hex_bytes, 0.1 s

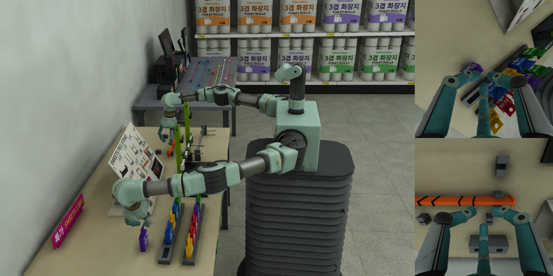R -247 977 1995, -10 99 2, -58 -5 -81, 32, tips 0 -24 147, 20 12 147, -21 12 146. L -275 925 1214, 5 87 49, 9 -49 87, 16, tips 0 16 147, 14 -7 146, -14 -8 146. Base. Camera 1052, -1 44 90, 100 3 0

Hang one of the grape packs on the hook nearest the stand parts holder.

800800800800800800C62800800800800800800800800800800800800800800800E29800800800800800800800800800800800800
